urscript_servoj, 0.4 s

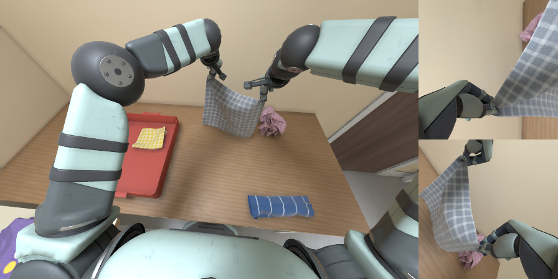R joints 147 17 44 98 55 -13 -18, 555 -153 303, 0 -13 -99, 100 0 0, 0, tips 13 37 105, 16 45 106, 4 35 103, -8 36 47. L joints 129 -4 44 57 45 -21 -55, 673 49 305, 19 33 -93, -87 50 0, 0, tips 13 -35 106, 20 -44 106, 5 -38 105, -8 -36 47. Torso joints 715. Base. Head 5 55. Camera 127 5 637, 57 5 -82, 9 -100 0
servoj([2.5730, 0.2980, 0.7707, 1.7167, 0.9522, -0.2187, -0.3077]) # right
rq_move(255) # right
set_thumb([0.013, 0.037, 0.105]) # right
set_index([0.016, 0.045, 0.106]) # right
set_middle([0.004, 0.035, 0.103]) # right
set_ring([-0.008, 0.036, 0.047]) # right
servoj([2.2570, -0.0685, 0.7660, 0.9945, 0.7931, -0.3633, -0.9669]) # left
rq_move(255) # left
set_thumb([0.013, -0.035, 0.106]) # left
set_index([0.020, -0.044, 0.106]) # left
set_middle([0.005, -0.038, 0.105]) # left
set_ring([-0.008, -0.036, 0.047]) # left
set_torso([0.715])
set_base([0.000, 0.000, 0.0000])
set_head([0.0877, 0.9606])

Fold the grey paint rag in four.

servoj([2.5730, 0.2988, 0.7708, 1.7167, 0.9512, -0.2184, -0.3091]) # right
set_thumb([0.015, 0.058, 0.095]) # right
set_index([0.016, 0.031, 0.100]) # right
set_middle([0.004, 0.030, 0.099]) # right
set_ring([-0.008, 0.035, 0.048]) # right
servoj([2.2566, -0.0655, 0.7652, 0.9962, 0.7914, -0.3622, -0.9684]) # left
rq_move(253) # left
set_thumb([0.015, -0.059, 0.095]) # left
set_index([0.016, -0.028, 0.099]) # left
set_middle([0.003, -0.028, 0.099]) # left
set_base([0.000, 0.000, -0.0001])
